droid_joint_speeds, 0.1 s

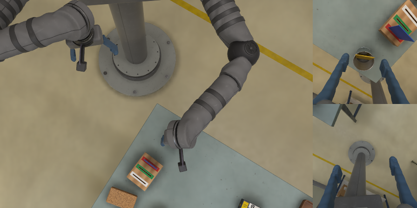R joints 106 33 -72 127 -109 128 -132, 327 -94 299, 0 0 -100, 8 -100 0, 124. L joints 82 28 -75 77 -143 120 -3, 636 160 130, 6 -1 -100, -17 -99 0, 83. Camera 670 85 1277, -16 1 -99, 8 100 0

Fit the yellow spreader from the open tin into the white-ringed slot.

[0.00, 0.00, 0.00, 0.00, 0.00, 0.00, 0.00, 0.00, -0.03, -0.04, -0.03, -0.11, 0.03, 0.00, -0.05, 0.33]
